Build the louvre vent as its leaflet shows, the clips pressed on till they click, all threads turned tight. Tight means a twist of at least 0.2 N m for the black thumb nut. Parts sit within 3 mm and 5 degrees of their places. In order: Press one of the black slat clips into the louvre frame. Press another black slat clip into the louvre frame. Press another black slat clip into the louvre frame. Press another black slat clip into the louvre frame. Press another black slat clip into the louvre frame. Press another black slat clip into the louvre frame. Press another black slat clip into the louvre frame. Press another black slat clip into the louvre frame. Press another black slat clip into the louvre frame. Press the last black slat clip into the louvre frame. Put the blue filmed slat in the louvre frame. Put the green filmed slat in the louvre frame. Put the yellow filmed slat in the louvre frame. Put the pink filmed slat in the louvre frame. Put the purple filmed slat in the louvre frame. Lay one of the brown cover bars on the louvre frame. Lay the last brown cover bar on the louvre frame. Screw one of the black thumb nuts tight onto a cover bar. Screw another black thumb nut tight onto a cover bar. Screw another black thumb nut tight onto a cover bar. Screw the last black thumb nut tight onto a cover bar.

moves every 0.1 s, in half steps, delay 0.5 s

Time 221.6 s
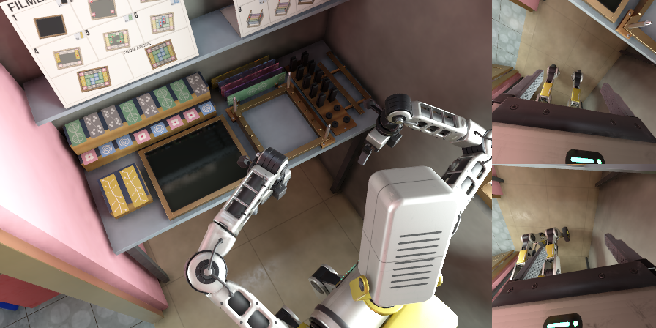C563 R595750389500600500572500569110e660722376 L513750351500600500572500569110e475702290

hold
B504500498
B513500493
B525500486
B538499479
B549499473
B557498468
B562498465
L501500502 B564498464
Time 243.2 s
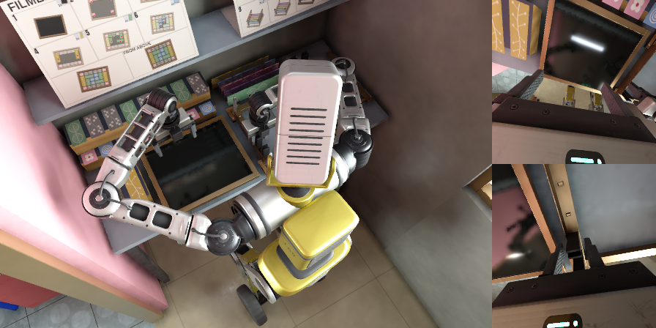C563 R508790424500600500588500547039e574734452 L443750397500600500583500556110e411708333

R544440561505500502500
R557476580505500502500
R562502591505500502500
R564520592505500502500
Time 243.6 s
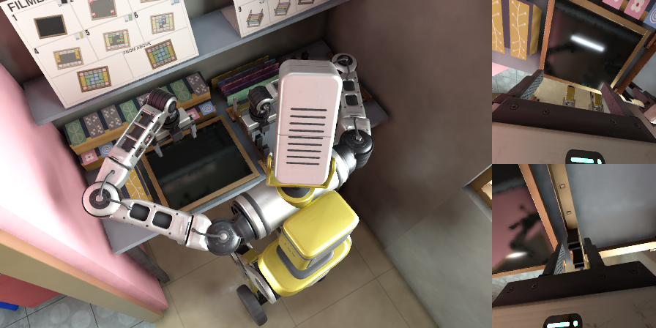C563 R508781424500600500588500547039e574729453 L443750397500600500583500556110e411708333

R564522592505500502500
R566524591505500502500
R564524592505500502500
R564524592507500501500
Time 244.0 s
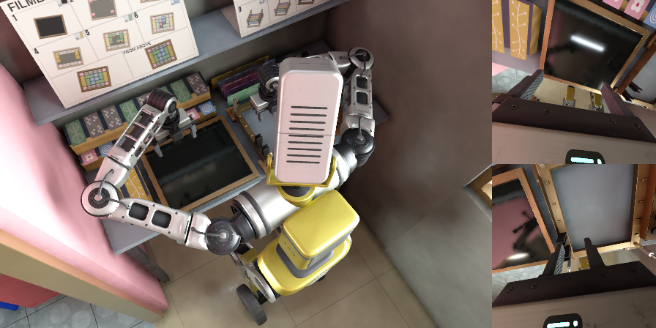C563 R516767436498600503588500547039e587723452 L443751397500600500583500556110e411707333

R564524592508500503500
R566524591506500504500
R564522592505500502500
R560522587505500502500
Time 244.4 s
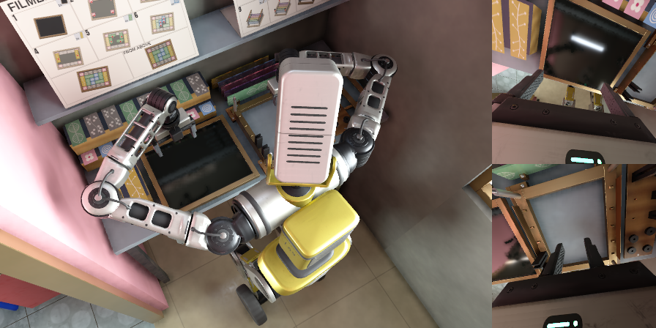C563 R530772455496600506588501547039e604726446 L443750397500600500583500556110e411707333

R557520580505500502500
R545516563505500502500
R530510544505500502500
R513506520
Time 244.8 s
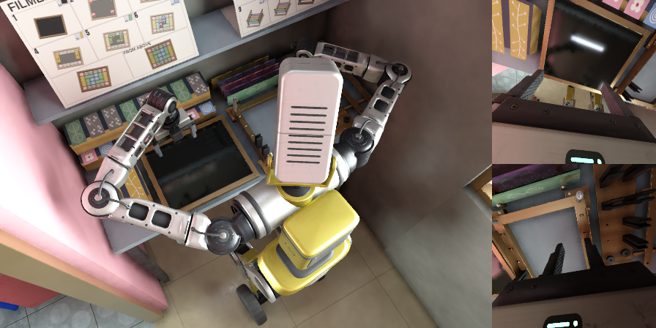C563 R544777475494599510588501547039e614728441 L443750397500600500583500556110e411707333

hold
R500500500
hold
R500502500
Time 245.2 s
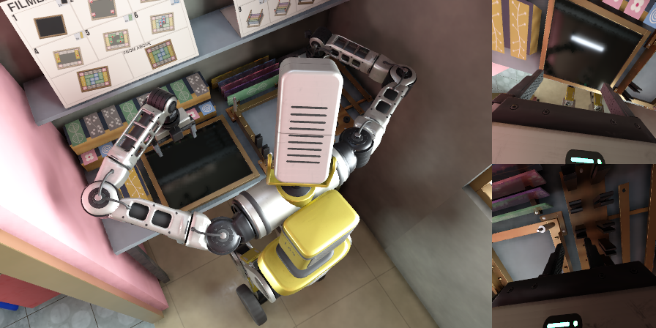C563 R556781492492599513588501547039e616729439 L443750397500600500583500556110e411707333

R498512501500502500500
R497526503
R496538506500502500500
R496544506
R498538505500502500500
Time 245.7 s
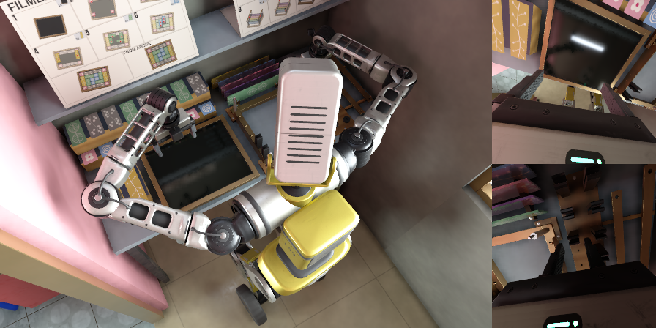C563 R558782495492599515588500547039e617729439 L443750397500600500583500556110e411707333

R499528503
R499514503
hold
R500502500
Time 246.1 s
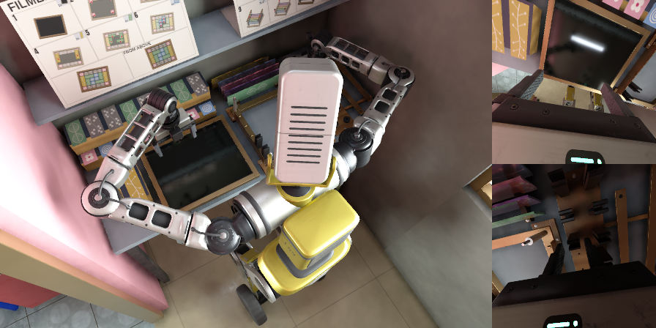C563 R558787495492599515589500546039e616730439 L443750397500600500583500556110e411707333

R500500500500500500462
hold
hold
hold
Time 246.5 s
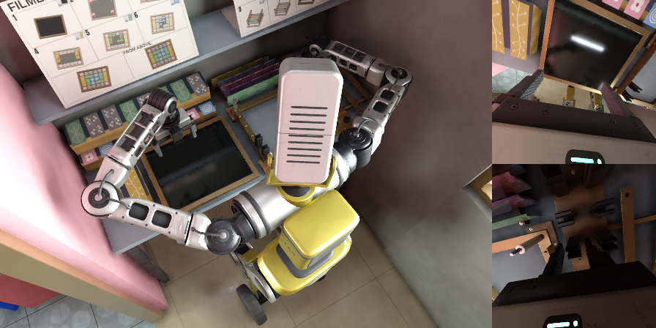C563 R558793496492599515589500546039e615732440 L443750397500600500583500556110e411707333

hold
hold
R500480500
R498458496
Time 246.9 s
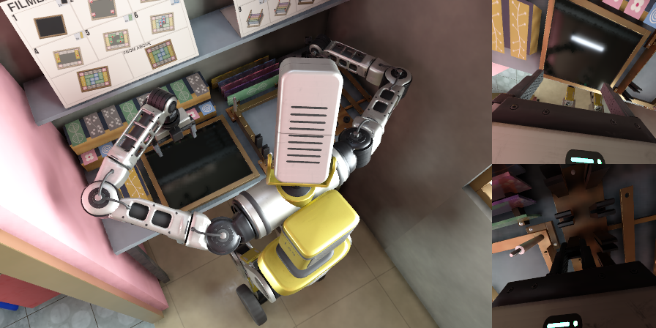C563 R558793496492599515589500546022e615732440 L443750397500600500583500556110e411707333

R482440479
R463434461e497478503 Le502500499
R447438445
R437448432
R432458425
R431466423
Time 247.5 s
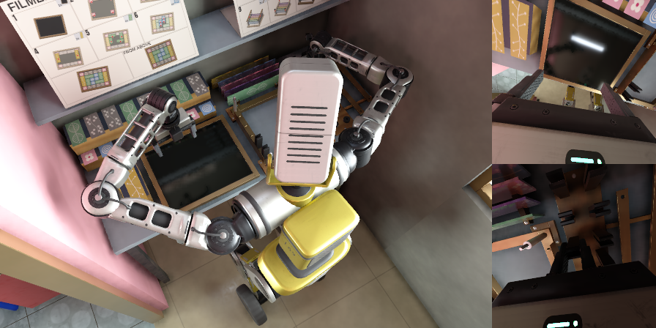C563 R557787496492599515589500545022e615731440 L443750397500600500583500556110e411707333

R429472422
R429478422
R426486421
R425490419e437492526
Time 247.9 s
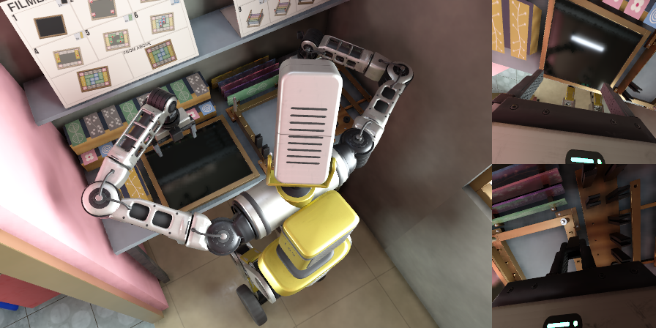C563 R545775483492599515589500546022e614727441 L443750397500600500583500556110e411707333

R425494419500498500500e434488524
R428498420
R428506420
R429514422
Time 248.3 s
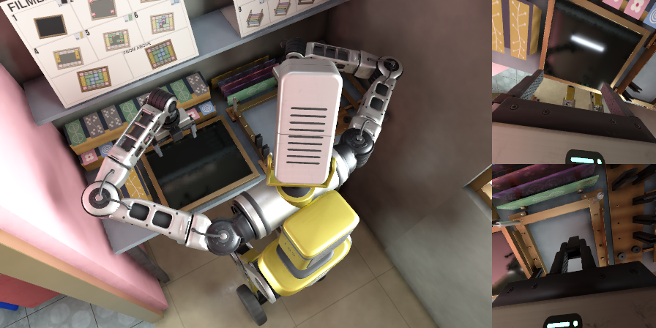C563 R532770468493599515589500545022e606726445 L443750397500600500583500556110e411707333

R438534433
R451552449499498503500
R474554470
R491542489
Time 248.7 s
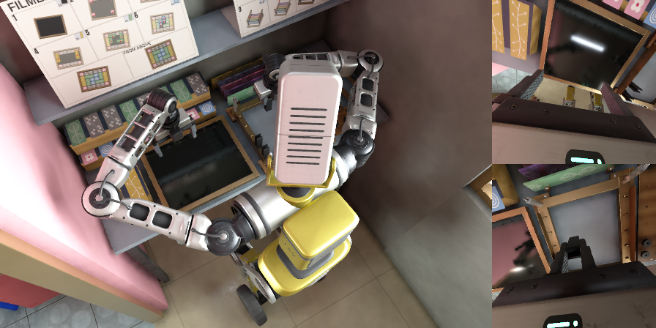C563 R514768449493599515589499546022e591724451 L443750397500600500583500556110e411707333

R499524498
hold
hold
hold
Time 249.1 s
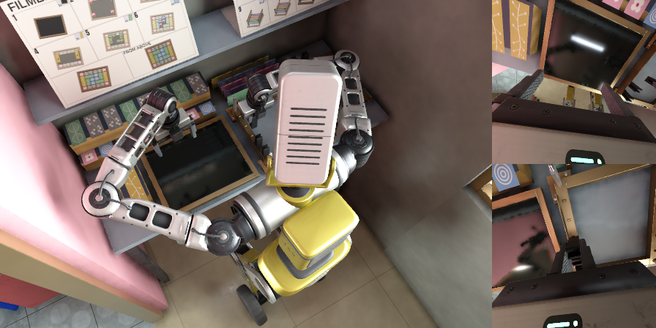C563 R502777436492599515588500547022e575727453 L443750397500600500583500556110e411707333

R500514500
R499528498
R499532498
R499524498502500499500
R500520500
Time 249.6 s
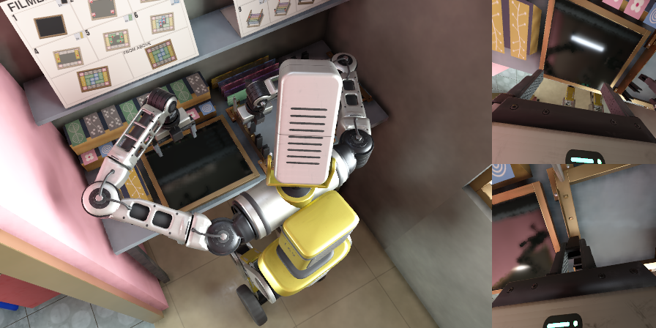C563 R502781436491599515588501547022e574730453 L443750397500600500583500556110e411707333

R500516500
R500514500
R500516500
R500520500
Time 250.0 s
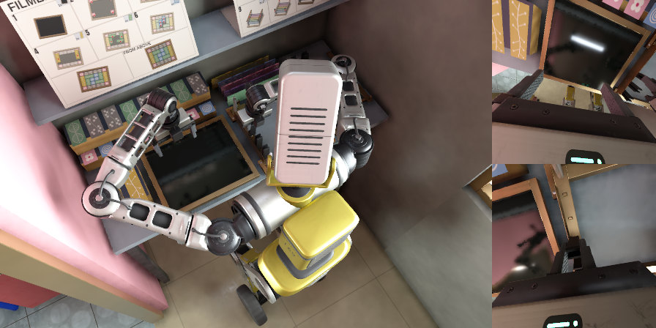C563 R502785435492599515588500547022e574732453 L443750397500600500583500556110e411707333

R499520503
R499522503
hold
hold
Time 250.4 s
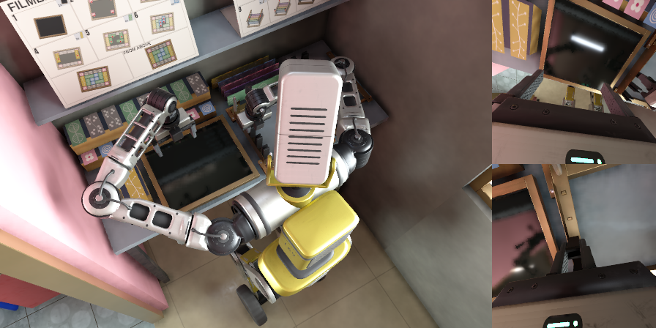C563 R502789435492598516588500547022e573734452 L443750397500600500583500556110e411707333

R500508500
R500498500
R500496500
hold
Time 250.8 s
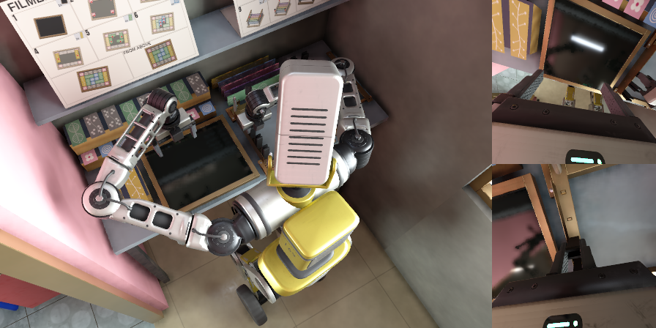C563 R502790436492598515588500547022e573734452 L443750396500600500583500556110e411707333

hold
hold
R500494500500500500517
hold
R500496500
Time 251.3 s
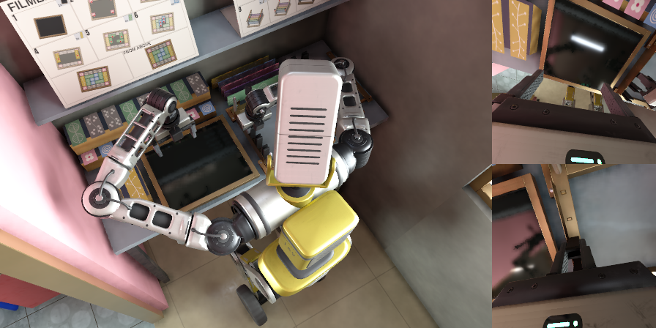C563 R502790436492598515588500547022e573734452 L443751397500600500583500556110e411707333

hold
hold
hold
hold
hold
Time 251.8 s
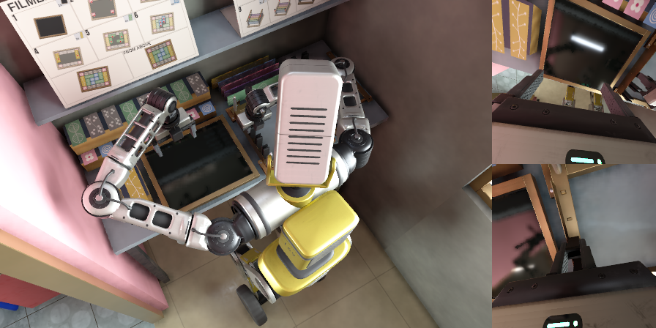C563 R502790436492598515588500547022e574734452 L443750397500600500583500556110e411707333

R500482500
R500458500
R502430504
R508414509
R521412528503500501500
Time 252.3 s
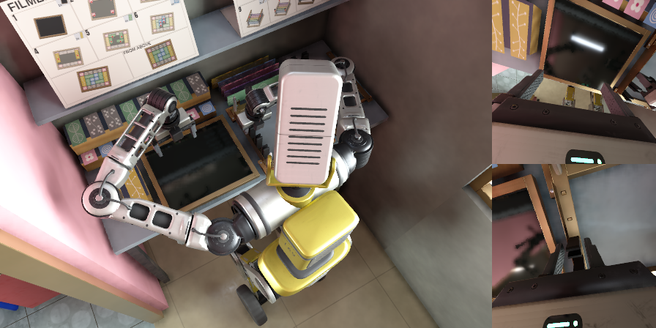C563 R502790436492598515588500547039e574734452 L443750397500600500583500556110e411707333

R536426547
R550454565503500503500
R559482579505500502500e582490488
R562502586507500501500
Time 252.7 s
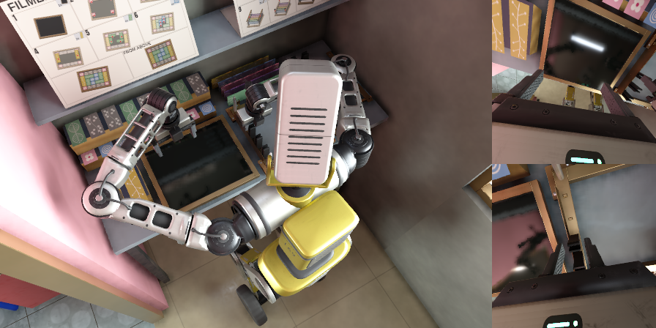C563 R502781436492598515588500547039e574730453 L443750397500600500583500556110e411707333

R563510588505500502500
R564512586506500504500
R564510586506500504500
R564512586505500502500
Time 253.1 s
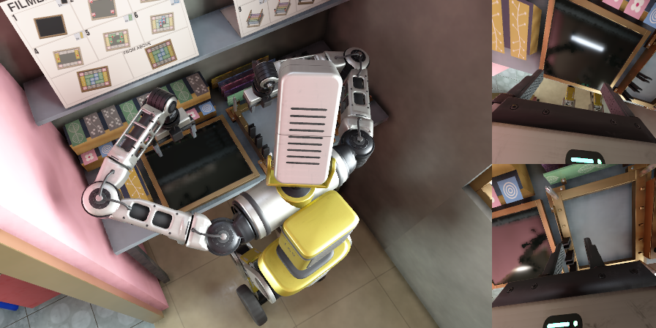C563 R509766445490598517588500547039e583724452 L443750397500600500583500556110e411707333

R562512586507502501500
R564512586508502503500
R564512586506500504500
R564514586505500502500
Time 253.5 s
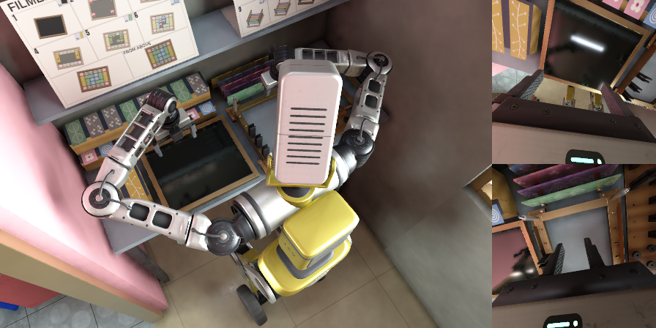C563 R522767463488597521588500547039e600725448 L443750397500600500583500556110e411707333

R562518582505500502500
R555528576505500502500
R548540564505500502500
R528542540
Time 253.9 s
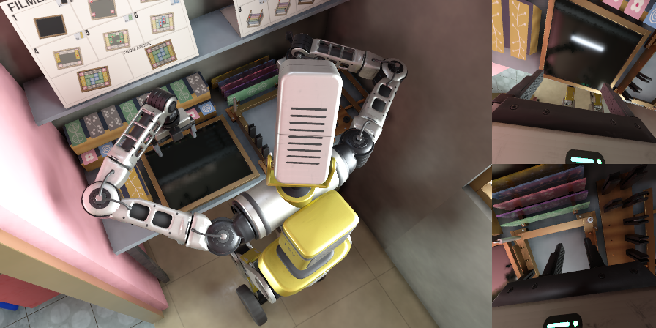C563 R536770482486596526588500547039e610726443 L443750397500600500583500556110e411707333

R511536515e504498498
R501522502e500496500
hold
hold
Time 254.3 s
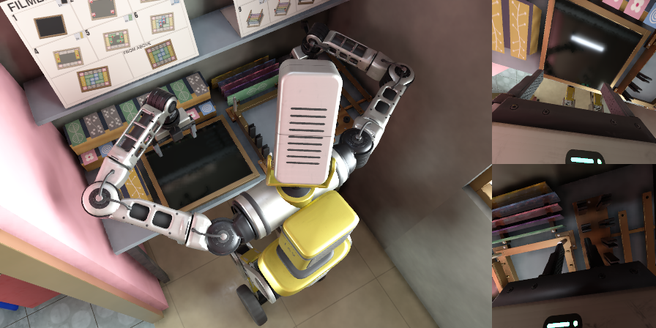C563 R548773497485595528588500547039e615728440 L443750397500600500583500556110e411707333

hold
R498514505
R495530509501502502500
R492542512
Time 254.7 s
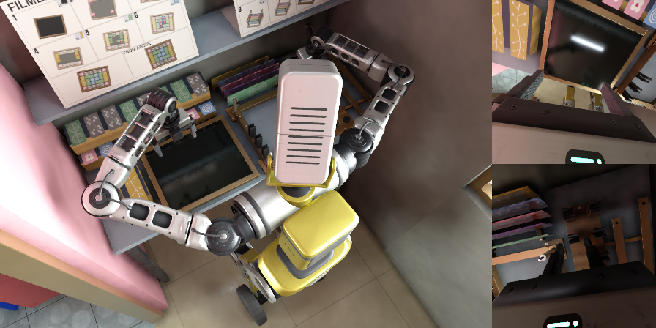C563 R553781505484594530588500547039e615729440 L443750397500600500583500556110e411707333

R493544514501502502500
R494538511500502500500
R495530509500502500500
R496516506
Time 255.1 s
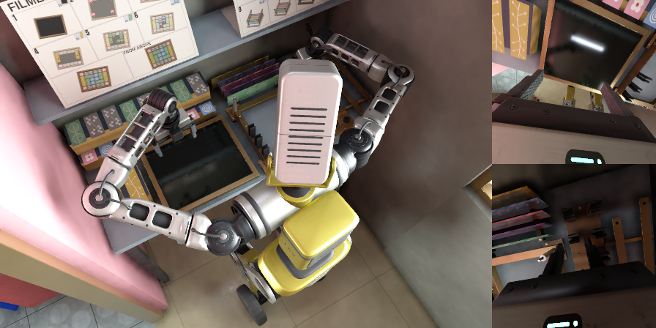C563 R553781505484594530588500547039e615729440 L443750397500600500583500556110e411707333

R501506502
hold
R500500500500500500462
R500500500
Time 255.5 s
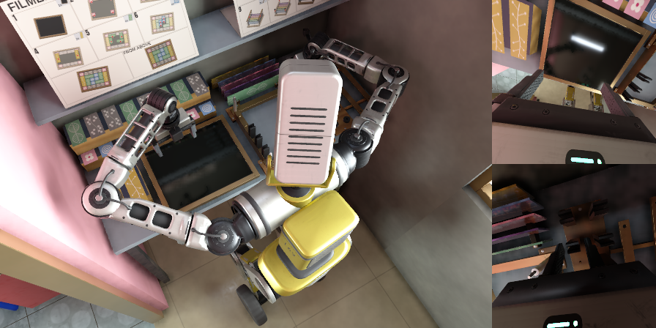C563 R552791507484594530589501546039e612731441 L443750397500600500583500556110e411707333

hold
hold
hold
hold
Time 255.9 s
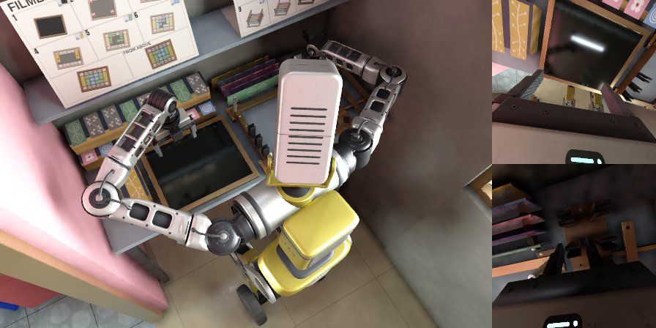C563 R551793508484594531589501545039e612732442 L443750397500600500583500556110e411707333

R500480500
R500456500
R500428500
R499408498
R491400489
R479404477
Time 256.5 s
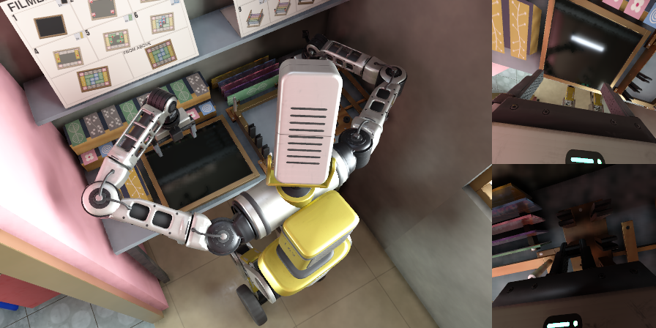C563 R551793508484594531589501545022e612732442 L443750397500600500583500556110e411707333

R458428455
R441454436
R430480426
R429498422
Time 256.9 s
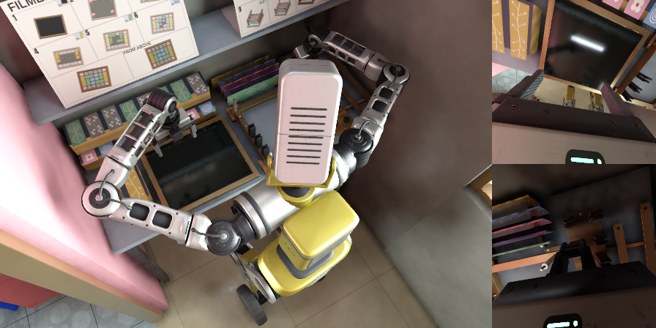C563 R551779508483594531589501545022e612729441 L443750397500600500583500556110e411707333

R428510420e475496513
R428516420498498501500e470496516
R429520422e458496519
R429524422e454504520
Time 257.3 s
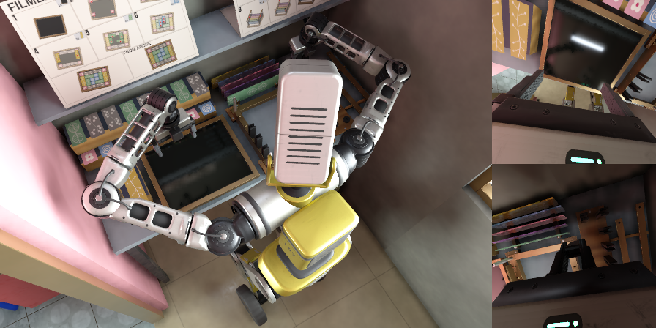C563 R545764501484594531589501545022e611725443 L443750397500600500583500556110e411707333

R429524422
R430528421500498500500
R431530423
R431532423
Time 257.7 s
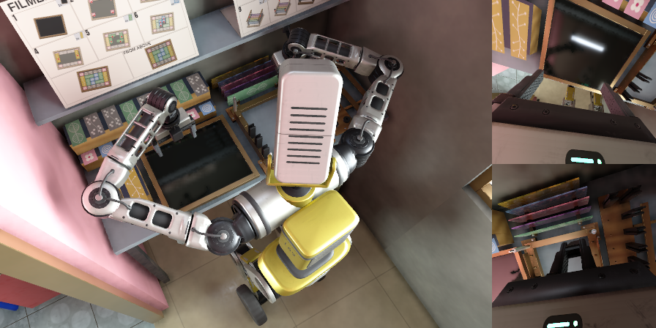C563 R528764482483594531589501546022e605725446 L443750397500600500583500556110e411707333

R436532428
R441534436
R458534455
R478530475
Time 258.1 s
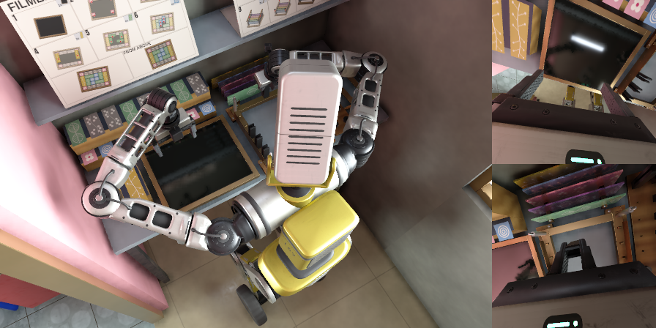C563 R512770466483594531589501546022e593726450 L443750397500600500583500556110e411707333

R491518489498498501500
hold
hold
hold
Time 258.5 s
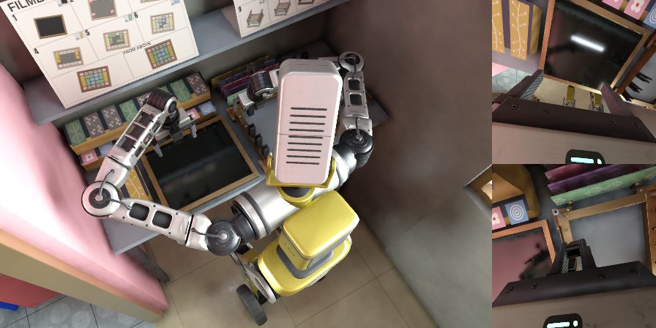C563 R500776452483594531589501546022e577729453 L443750397500600500583500556110e411707333

R501514502502500499500
R501528502503500501500
R500532500
R502526499
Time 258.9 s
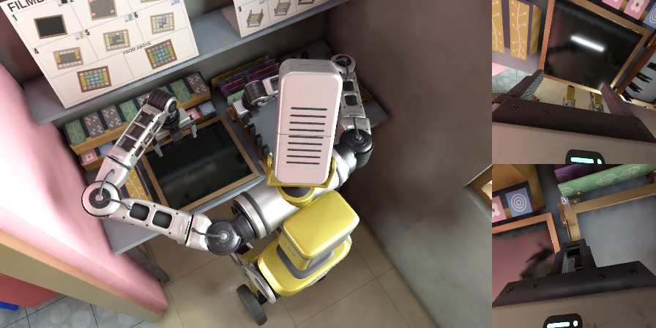C563 R495781447483594530588501547022e573731453 L443750397500600500583500556110e411707333

R500520500
R500516500
R500514500
R500516500
